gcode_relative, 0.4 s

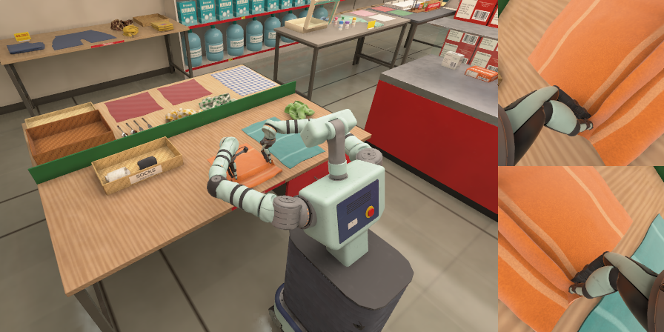R 610 -90 782, -56 0 -83, 83 0 -56, 0, tips 14 32 106, 18 43 106, 7 43 105. L 611 138 782, -56 0 -83, -83 0 56, 0, tips 13 -29 105, 18 -41 105, 6 -42 105. Base. Camera -363 749 1814, 62 -45 -64, -58 -81 0

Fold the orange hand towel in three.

T1 G91 G1 X0.4 Y0.4 Z0.2
T2 G91 G1 X0.6 Y0.0 Z0.2 A0.0 B0.0 C0.0 S0.0
